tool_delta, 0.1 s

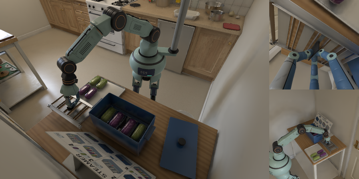R -371 656 498, -14 96 -24, 85 0 -53, 0, tips 0 -10 146, 5 4 145, -4 4 146. Base. Camera 750, 0 72 69, 100 0 0

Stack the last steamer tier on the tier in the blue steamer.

R492495465500500500542t500530478i466479464m534480464 B500500500
